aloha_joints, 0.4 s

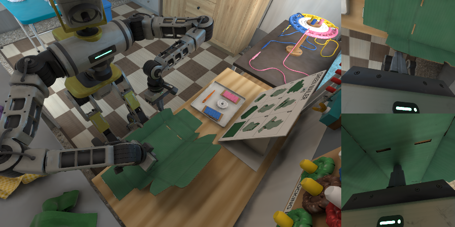R joints 82 41 -90 95 -79 62 -42, 471 -85 18, 2 47 -88, -100 -1 -2, 0. L joints 102 34 -105 131 80 -79 99, 341 92 47, 22 0 -98, 3 -100 0, 0. Torso joints 270. Base. Camera 676 -243 687, -36 44 -82, 72 69 6
[1.773, 0.595, -1.825, 2.280, 1.392, -1.383, 1.729, 0.00, 1.424, 0.720, -1.574, 1.653, -1.379, 1.084, -0.737, 0.00, 0.270, 0.000, 0.000, 0.000]

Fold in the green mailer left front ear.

[1.764, 0.630, -1.829, 2.271, 1.419, -1.376, 1.680, 0.00, 1.402, 0.707, -1.590, 1.636, -1.387, 1.076, -0.745, 0.00, 0.269, 0.000, 0.000, 0.000]
